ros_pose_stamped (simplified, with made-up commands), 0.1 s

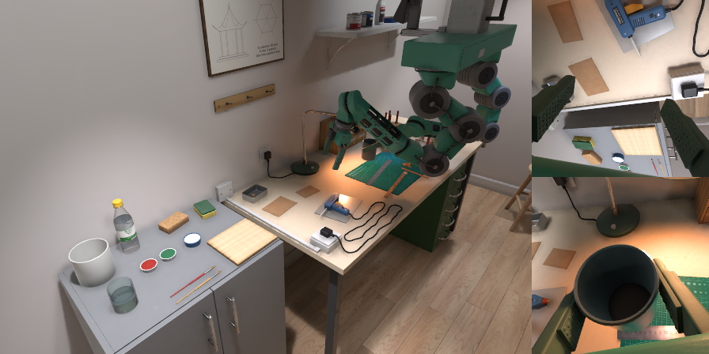R 321 42 932, 79 26 -55, 31 -95 0, 67. L 273 406 1020, 22 14 -97, -84 53 -11, 104. Base. Camera -446 1440 1636, 64 -60 -48, -70 -71 -5
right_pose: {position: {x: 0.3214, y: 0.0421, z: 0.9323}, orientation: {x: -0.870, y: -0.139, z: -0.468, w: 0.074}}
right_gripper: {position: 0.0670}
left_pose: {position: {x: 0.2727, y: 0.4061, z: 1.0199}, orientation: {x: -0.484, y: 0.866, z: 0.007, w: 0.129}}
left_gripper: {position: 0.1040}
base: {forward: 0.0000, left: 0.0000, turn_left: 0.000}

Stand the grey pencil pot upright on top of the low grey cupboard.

right_pose: {position: {x: 0.3214, y: 0.0427, z: 0.9328}, orientation: {x: -0.870, y: -0.139, z: -0.468, w: 0.075}}
right_gripper: {position: 0.0613}
left_pose: {position: {x: 0.2728, y: 0.4067, z: 1.0202}, orientation: {x: -0.484, y: 0.866, z: 0.007, w: 0.129}}
base: {forward: -0.0009, left: 0.0539, turn_left: -0.002}
